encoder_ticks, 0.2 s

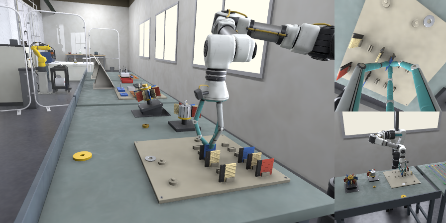R joints 106 32 -112 114 95 -72 164, 534 -68 902, 0 0 -100, 10 -100 0, 0, tips 0 -9 199, 5 2 199, -4 2 199. Torso joints 344. Base. Camera 809 557 1179, -20 -95 -25, -98 20 4
3253,2409,777,3343,3125,1223,3911,0,0,-9,199,5,2,199,-4,2,199,344,0,0,2048

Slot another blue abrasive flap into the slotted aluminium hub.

3288,2414,798,3347,3167,1196,3902,14,0,5,193,-16,-10,189,15,-9,189,343,0,0,2048
